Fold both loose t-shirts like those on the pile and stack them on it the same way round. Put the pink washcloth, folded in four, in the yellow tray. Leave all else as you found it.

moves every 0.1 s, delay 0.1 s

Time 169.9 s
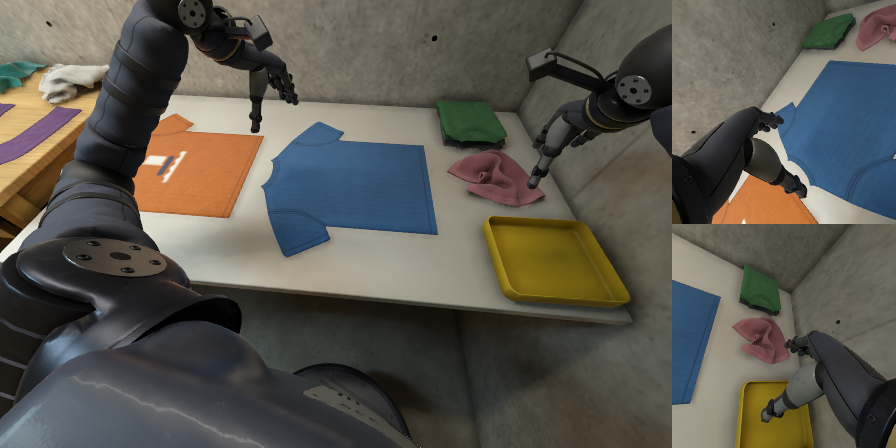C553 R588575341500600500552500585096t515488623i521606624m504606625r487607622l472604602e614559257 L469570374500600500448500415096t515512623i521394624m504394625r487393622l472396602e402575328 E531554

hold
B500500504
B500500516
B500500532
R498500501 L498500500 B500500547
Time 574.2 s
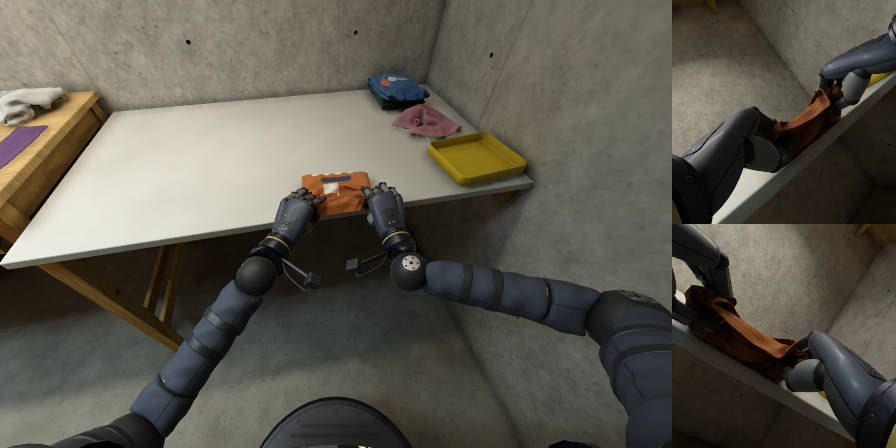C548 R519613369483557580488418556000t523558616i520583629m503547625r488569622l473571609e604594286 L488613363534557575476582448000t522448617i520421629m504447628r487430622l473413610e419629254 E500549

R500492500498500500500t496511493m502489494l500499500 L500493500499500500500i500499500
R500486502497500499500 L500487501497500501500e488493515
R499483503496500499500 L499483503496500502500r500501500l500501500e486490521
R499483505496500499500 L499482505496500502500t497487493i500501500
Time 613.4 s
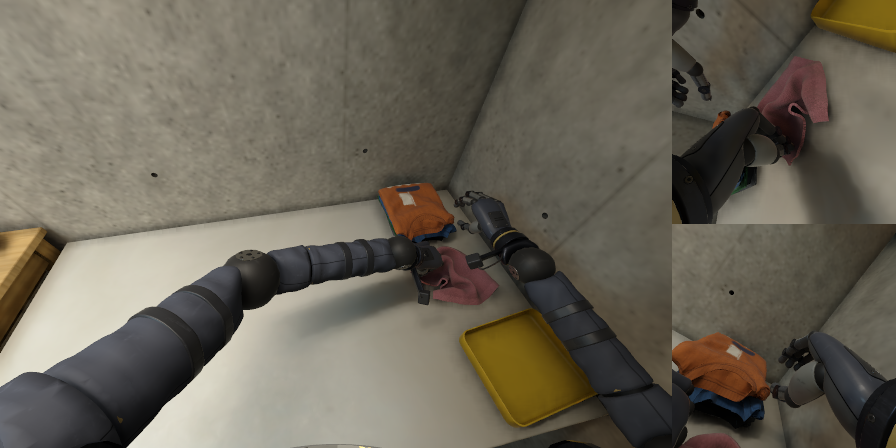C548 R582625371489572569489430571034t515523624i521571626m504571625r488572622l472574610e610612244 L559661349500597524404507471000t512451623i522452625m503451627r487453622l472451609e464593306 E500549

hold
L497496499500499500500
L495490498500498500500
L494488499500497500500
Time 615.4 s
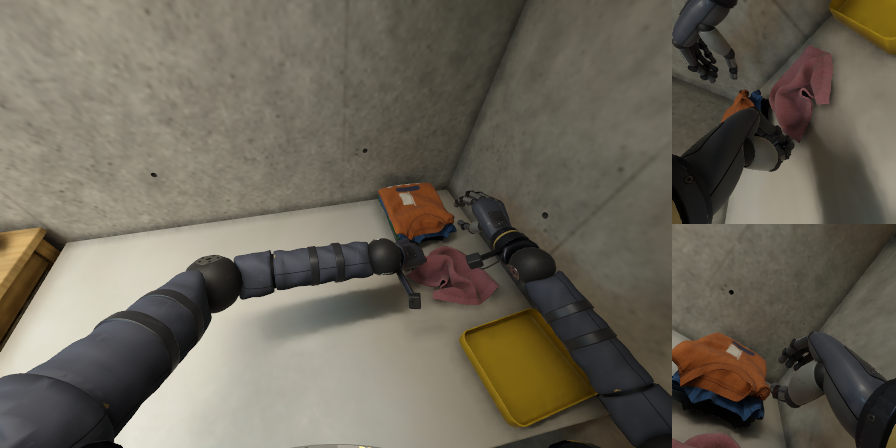C548 R582625371489572569489430571034t515523624i521571626m504571625r488572622l472574610e610612244 L545653345496597523411507455000t513456623i522449626m504449626r487449622l472447609e447598306 E500549

L502499501499499499500t501503500i501496501m499496500r500497500l499497501
L505497502498498498500t500516502i502485502m499487501r500488501l498489502
L508496501497497497500t500528501i501474501m499478501r500479500l499479501
L508496501497497497500t500528501i501474501m500479501r500477500l501477499
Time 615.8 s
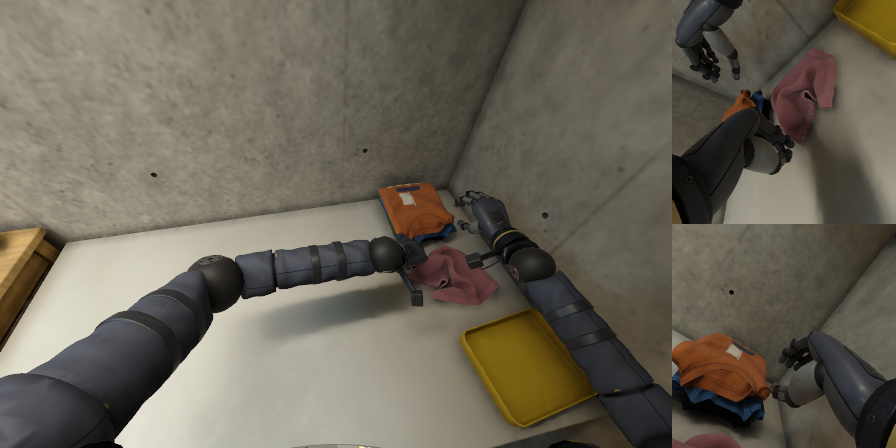C548 R582625371489572569489430571034t515523624i521571626m504571625r488572622l472574610e610612244 L547652345498598521412508453017t513469624i524438628m503437626r487438623l470436611e448598306 E500549

L507497502497497497500i499482498m501486499r500486499l502487499
L507497502497497497500t501507500i498491498m501490499r500491499l502491499e506496502
L508498502498497497500e507494503
L508498502498497498500i499499499m500497500r500497500e508494503
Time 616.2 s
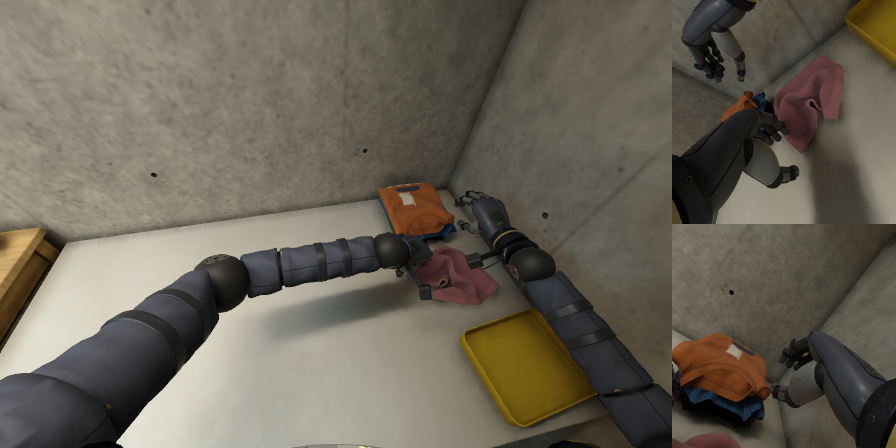C548 R582625371489572569489430571034t515523624i521571626m504571625r488572622l472574610e610612244 L550651346501599517415510449052t514487624i522420626m503421626r487421621l473420610e451596307 E500549

L508499502498497498500e508496501
L509500502498496498500t501499500i499501499e509498500
L509500502499496498500e510500498
L508500502499497499500
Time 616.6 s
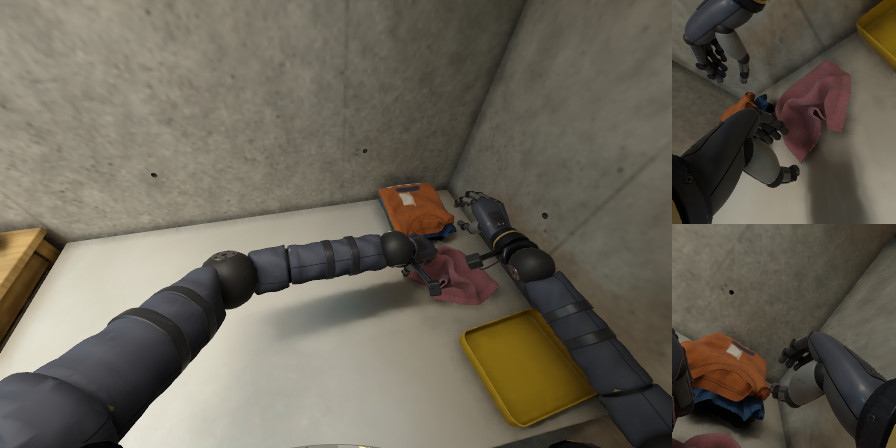C548 R582625371489572569489430571034t515523624i521571626m504571625r488572622l472574610e610612244 L554651347503599514418510444051t515486624i521421625m503420626r487420622l473419610e455595307 E500549

L509500502499497499500
L508502502499496499500
L508504503499496499500
L509506504500496500500
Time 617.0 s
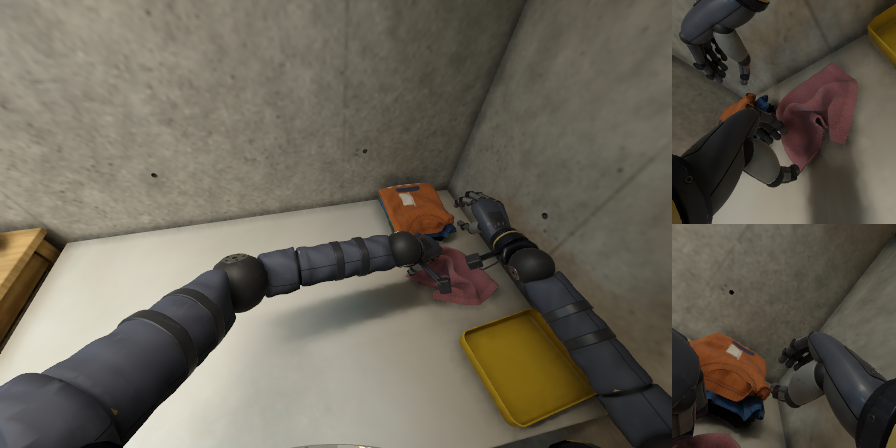C548 R582625371489572569489430571034t515523624i521571626m504571625r488572622l472574610e610612244 L558652348504599512421511439050t515486624i521421625m503420626r487420622l473419610e460596305 E500549

L509507505500496500500
L509508505500496499500
L506506504
L503503501500499500500
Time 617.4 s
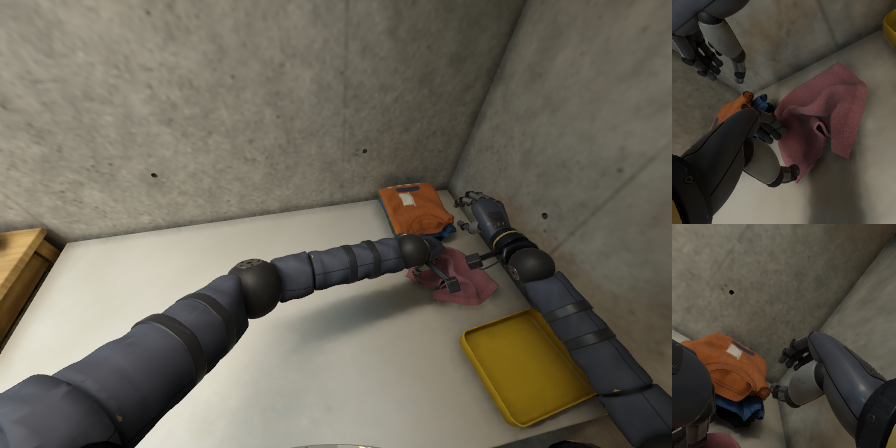C548 R582625371489572569489430571034t515523624i521571626m504571625r488572622l472574610e609612244 L561655350504599512425511435050t515486624i521421625m503420626r487420622l473419610e465596303 E500549

hold
hold
hold
L499504500
L499508500
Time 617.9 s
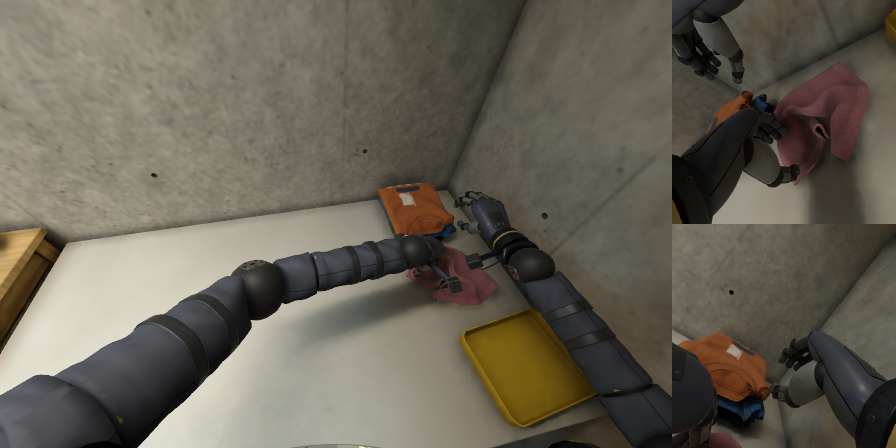C548 R582625371489572569489430571034t515523624i521571626m504571625r488572622l472574610e610612244 L562655350503599512425511435050t515486624i521421625m503420626r487420622l473419610e466597303 E500549

L500511500
L500511500
L500510500
L500509500
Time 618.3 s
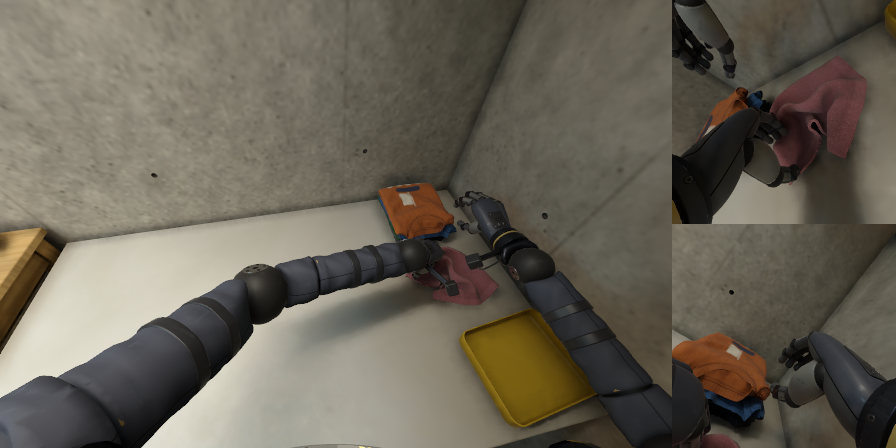C548 R582625371489572569489430571034t515523624i521571626m504571625r488572622l472574610e609612244 L561660350503599512425510435051t515486624i521421625m503420626r487420622l473419610e467598301 E500549

L500506500m501501499
L499505500i501500501
hold
hold
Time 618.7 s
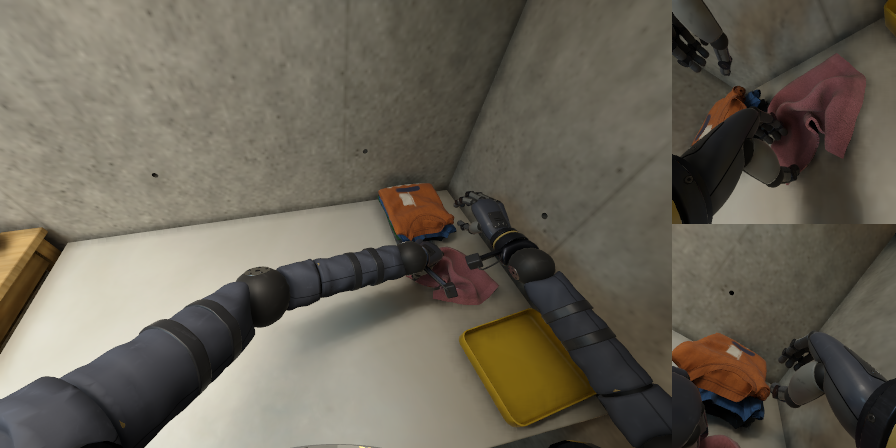C548 R582625371489572569489430571034t515523624i521571626m504571625r488572622l472574610e610612244 L562661350504599513425511435050t515486624i521421625m504421625r487420622l473419610e468598301 E500549

Lt501495500i500505500m500504500r500505500l500503500
hold
Lt500495500i500505500m500504500r500505500
Lt500496500i500505500m500504500r500505500l500503500
Lt500496500i500505500m500504500r500505500
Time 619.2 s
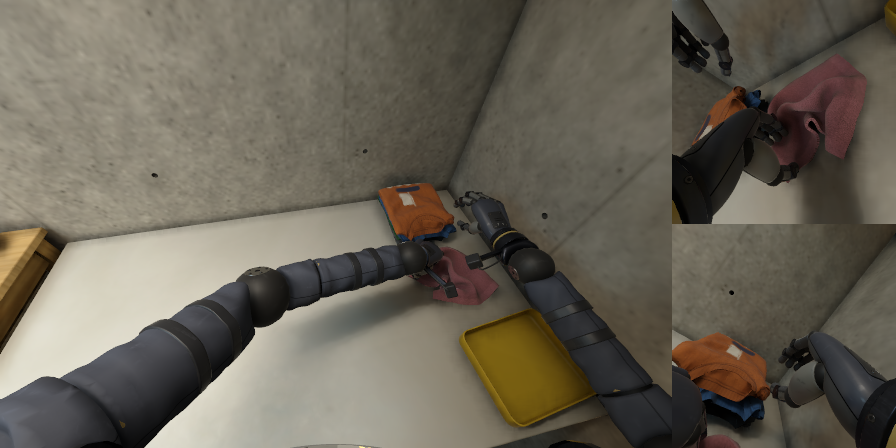C548 R582625371489572569489430571034t515523624i521571626m504571625r488572622l472574610e610612244 L562661350504599513425512435043t515482624i521423626m504425625r487425622l473422610e468598301 E500549

Li500505500m500504501r500505500l500503500
Lt500496500i500501499m500504500r500505500l500503500
Li500501500m500505500r500506500l500503500
Lt500496500m500505500r500506500l500503500
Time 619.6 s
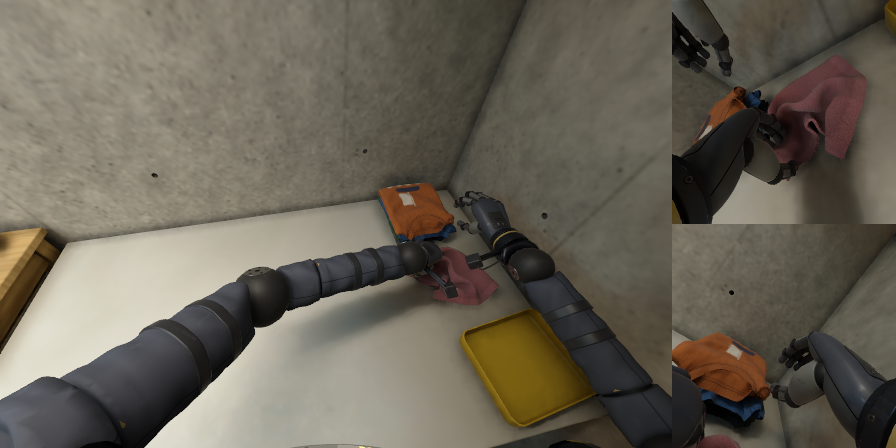C548 R582625371489572569489430571034t515523624i521571626m504571625r488572622l472574610e610612244 L562661350504599513425512435037t515478624i520423625m504429625r487432622l473426610e468598301 E500549

Lt500496500i501500500m500505500r500506500l500503500
Lm500505500r500506500l500504500
Lt500496500m500505500r500506500l500504500
Lt500496500m500505500r500506500l500505500
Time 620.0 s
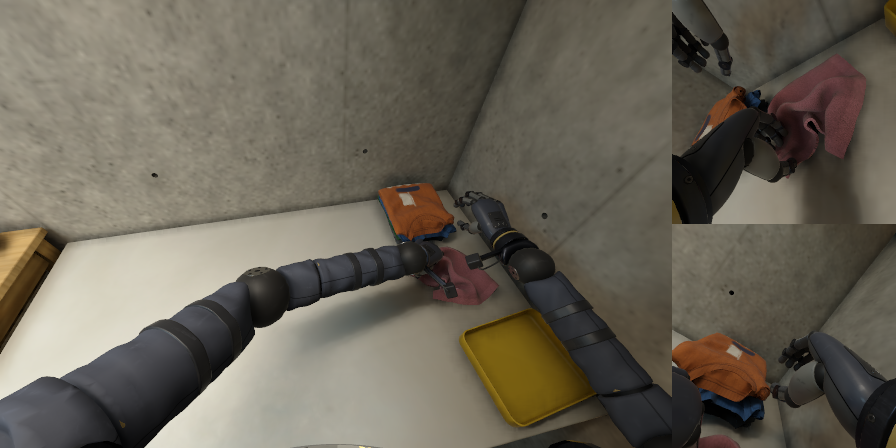C548 R582625371489572569489430571034t515523624i521571626m504571625r488572622l472574610e610612244 L562661350504599513425512435031t515475624i521422625m504436625r487439622l473430610e468598301 E500549

Lt500496500m500505500r500506500l500505500
Lt500496500m500506499r500506499l500506500
Lt500496500m500506499r500506499l500506500
Lt500496500m500506499r500506500l500506500
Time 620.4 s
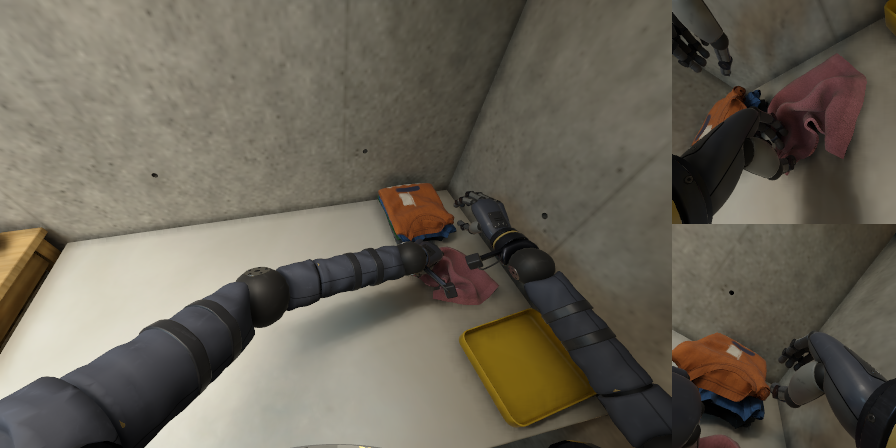C548 R582625371489572569489430571034t515523624i521571626m504571625r488572622l472574610e610612244 L562661350504599513425512435024t515470624i521422625m504441625r487446622l472436610e468598301 E500549

Lt500496500m500505500r500505500l500506499
Lt500496500m500505500r500504500l500506499
Lt500496500m500506499l500506500
Lt500496500m500507499
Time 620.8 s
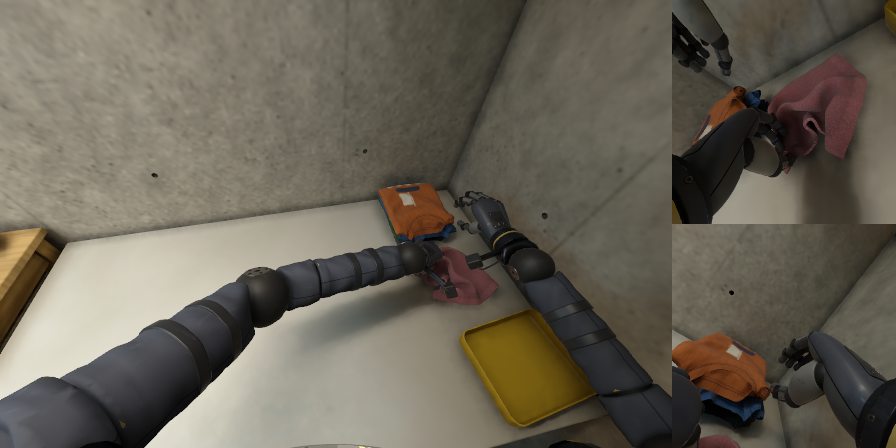C548 R582625371489572569489430571034t515523624i521571626m504571625r488572622l472574610e610612244 L562661350504599513425512435018t515466624i521422625m504445626r487452622l472444609e468598301 E500549

Lt500495500i500499501m500503499l501505500
Lt500494500l501505500
Lt500494499
Lt500493500
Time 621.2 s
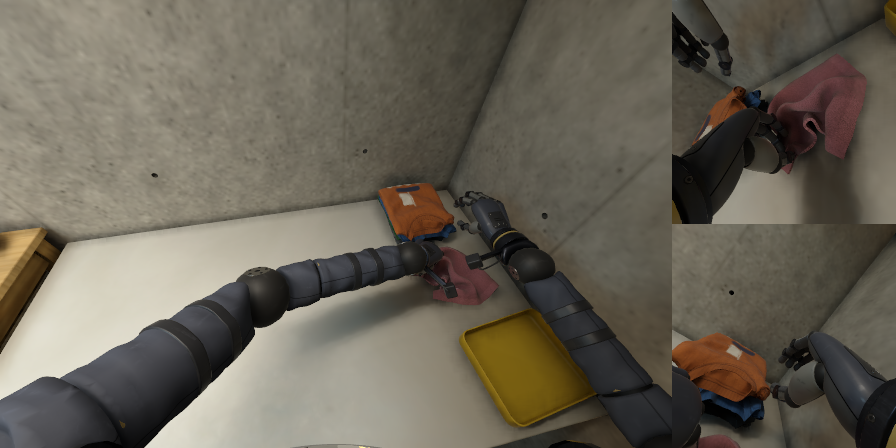C548 R582625371489572569489430571034t515523624i521571626m504571625r488572622l472574610e610612244 L562661350504599513425512435013t515462625i520422625m504445627r487453622l472450610e468598301 E500549

Lt500493500
Lt500493499
Lt501490497i501504500m500505498r500491500l499495500
Lt502475490i500514498m500511495l500490500
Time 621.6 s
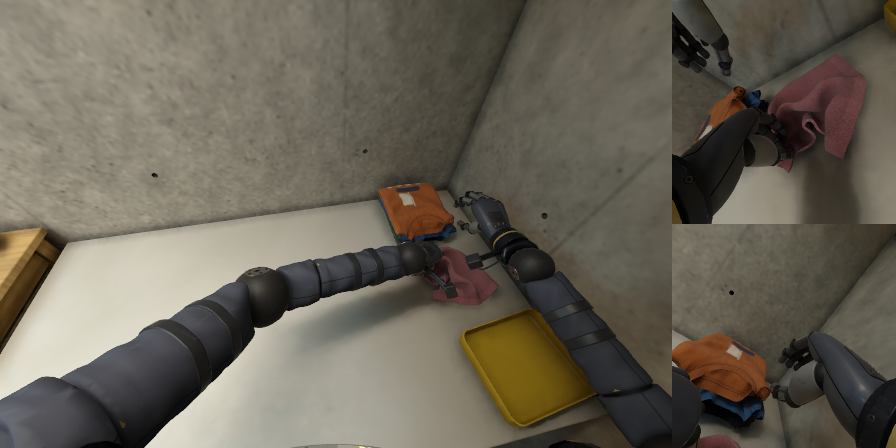C548 R582625371489572569489430571034t515523624i521571626m504571625r488572622l472574610e610612244 L562661350504599513425512435011t515459626i520422626m504444627r487453622l473451609e468599301 E500549

Lt504463482i500521496m501515493
Lt505462479i500522495m501517492
Lr500498500
Lt503470482
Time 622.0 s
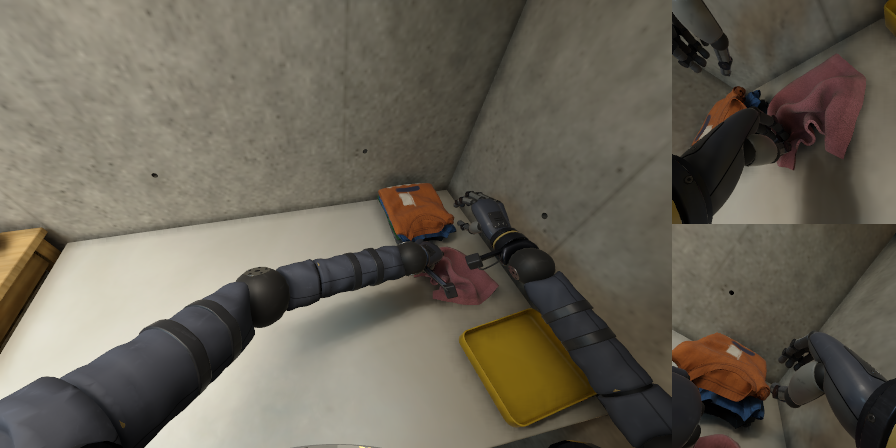C548 R582625371489572569489430571034t515523624i521571626m504571625r488572622l472574610e610612244 L562661350504599513425512435000t517445622i521431625m501447626r487445621l473442609e468598301 E500549

Lt503478486m502507497r500499500
Lt504486491r500501500l500501500
Lt504486491i499515496
hold
Lt505485490i499516495m501503499r500502500l500502500
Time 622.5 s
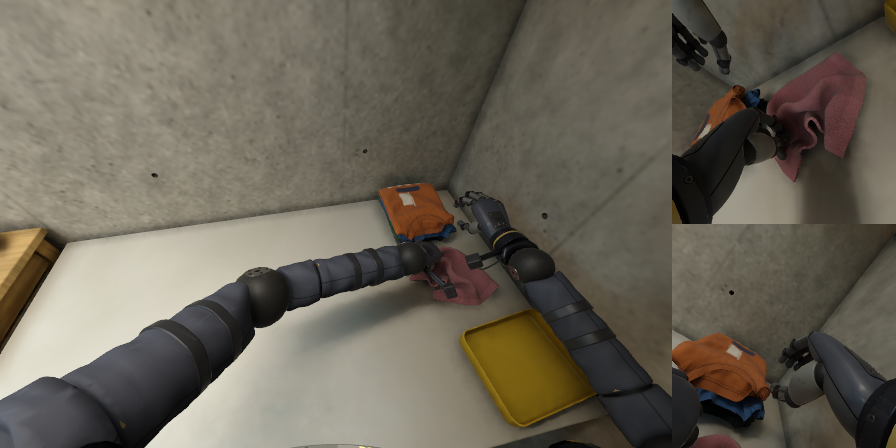C548 R582625371489572569489430571034t515523624i521571626m504571625r488572622l472574610e610612244 L562661350504599513425511435000t514433616i522432624m504460621r487445621l473443610e468599301 E500549

hold
Lt505485490
hold
hold
L500500500500500500500
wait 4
R499494500 Lt504491494i498513496m500499500r500498501l499498500
R499489501 L500500500499501501500t502515505i499503499m499485504r500489501l498488501
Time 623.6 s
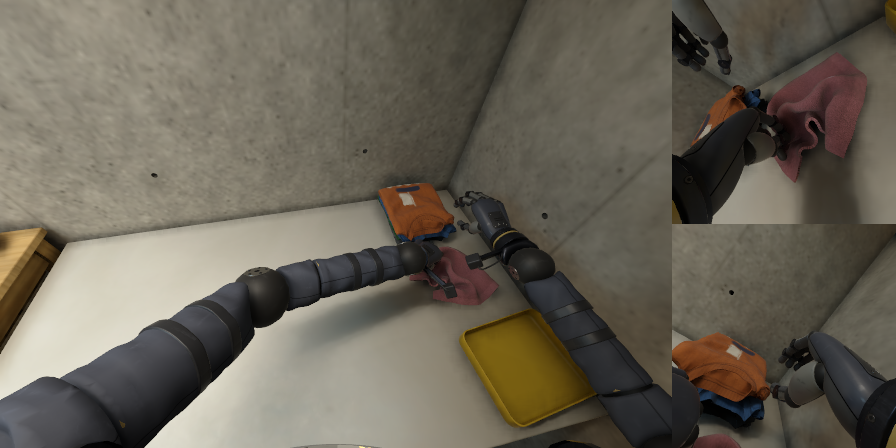C548 R582625371489572569489430571034t515523624i521571626m504571625r488572622l472574610e610612244 L562661350504599513425511435000t514433616i522432624m505461621r487446621l473444609e468599301 E500549

R499486501 L500500500498501501500t500543509i499492501m499467505r500478501l499482501
R498487501 L500500501t499550508i499488501m498465505r501482500l501481500
R498488501 L500499501499501500500t499542505i499486501m500473502l501486499
R498488501 L500498501499501501500t500524500i500489500m501486499r500492499l501490499
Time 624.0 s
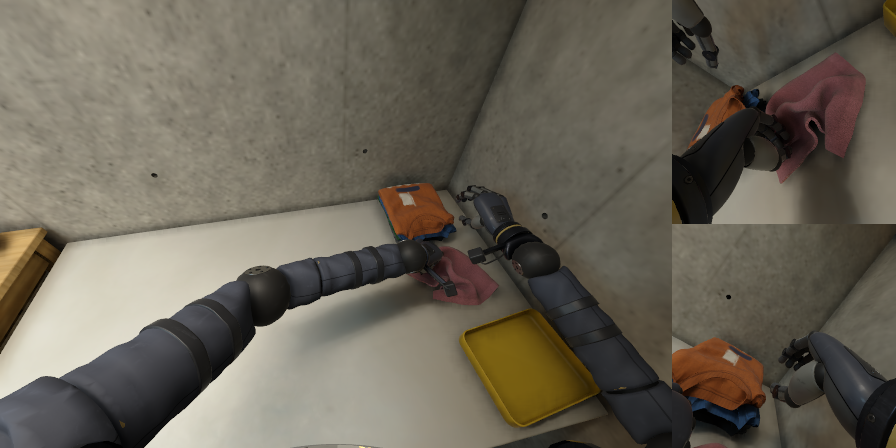C548 R582619372489572569489430571034t515523624i521571626m504571625r488572622l472574610e611610245 L562661350503599511424510436031t514472624i521424625m503429626r488426622l472425610e468598301 E500549

R499489501 L499498501499501501500t501515499i500492500m501491499
R499489501 L500498500499501501500t501512499m501494499
R499490501 L500498500499501501500t500503500m500499500r500498500
R498490501 L500497500499501501500t500495500i501500500r500502500l500502500
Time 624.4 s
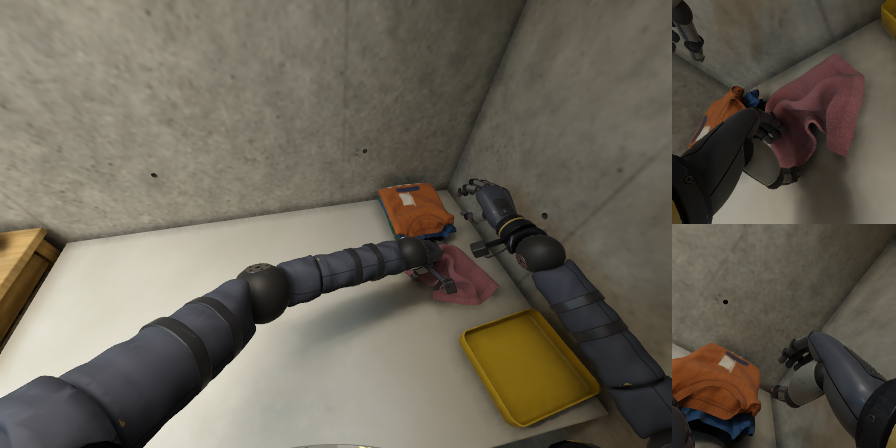C548 R581614372489572569489430571034t515523624i521571626m504571625r488572622l472574610e612609246 L562660350502600509423507437061t515492623i521415625m504417625r487420622l472417610e468597302 E500549

R498491501 L500496501499501501500t500482500i500507500m500504500l500503500
R499492501 L500496501t500497500i500504500m500501500r500499500l500499500
R499492501 L500496500499501500500t500492500i500506500m500503500r500503500l500503500
R498492501 L499495500499501501500t500506500i500501500m500499500r500498500l500498500
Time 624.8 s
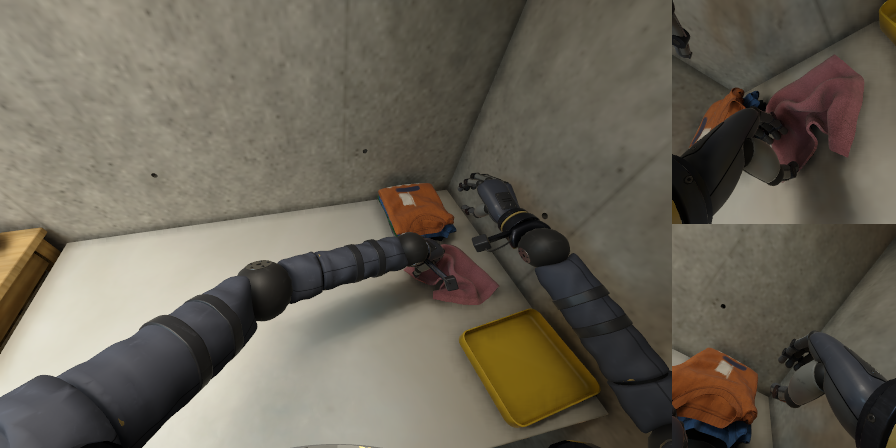C548 R581611372489572569489430571034t515523624i521571626m504571625r488572622l472574610e612608248 L562659350501600508422506438047t515482624i521419625m504420625r487420622l472418610e469596302 E500549

R498492501 L499494500499501501500
R499493501 L500494500499502501500i500499500m500499500
R499493501 L500494501
R499495501 L500493501500501501500
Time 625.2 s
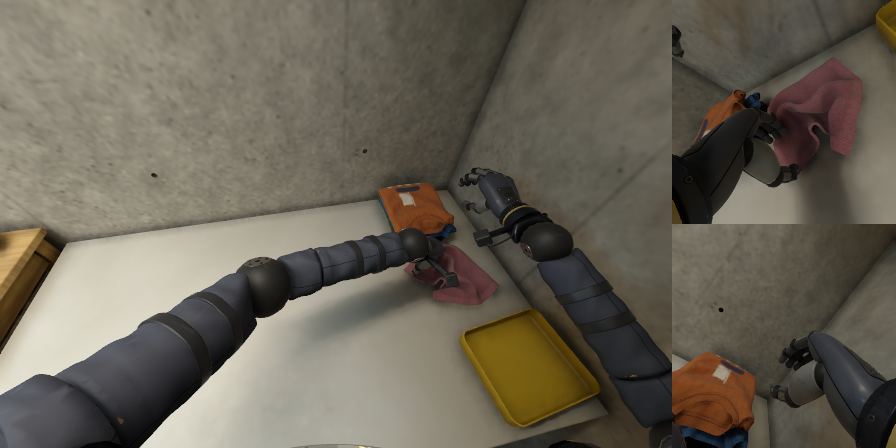C548 R580607373489572569489430571034t515523624i521571626m504571625r488572622l472574610e613608249 L561656350500600506420504440051t515486624i521420625m504419625r487419622l472417610e469594303 E500549

R499497501
hold
hold
hold
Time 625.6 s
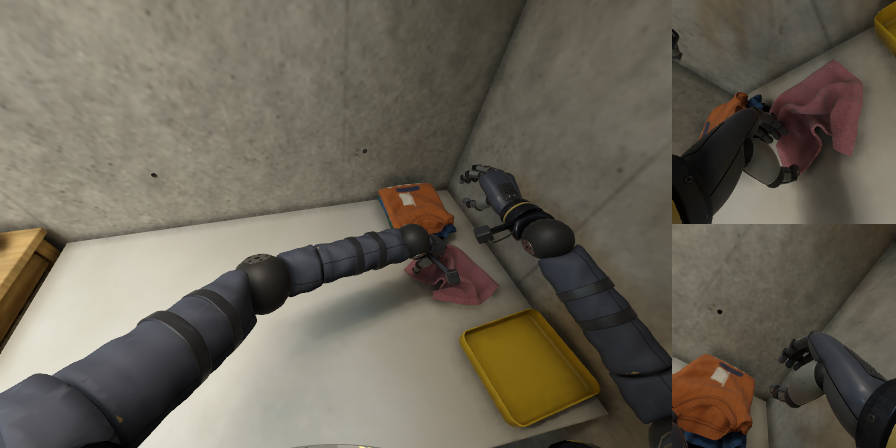C548 R580606373489572569489430571034t515523624i521571626m504571625r488572622l472574610e613607249 L561655351499600507420503440051t515486624i521420625m504420625r487419622l472417610e469593304 E500549

hold
hold
L500500499
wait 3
L500501500501507501500
L500502499503514502500
